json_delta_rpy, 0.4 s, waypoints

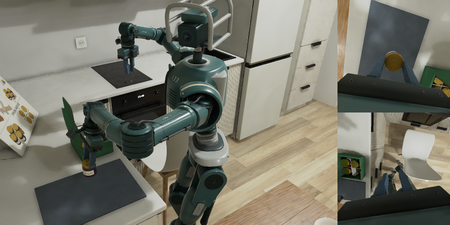R 339 -289 303, 1 0 -100, -59 -81 0, 30. L 456 247 147, 20 12 -97, 52 -85 0, 48. Base. Camera 179 1115 839, -3 -87 -49, -100 3 0

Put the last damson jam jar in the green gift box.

{"right": {"position": {"x": -0.4, "y": 0.0, "z": -0.4}}, "left": {"position": {"x": -38.3, "y": -160.5, "z": -0.3}, "rotation": {"roll": -0.1, "pitch": 0.1, "yaw": -0.1}, "grip": 0.35}}
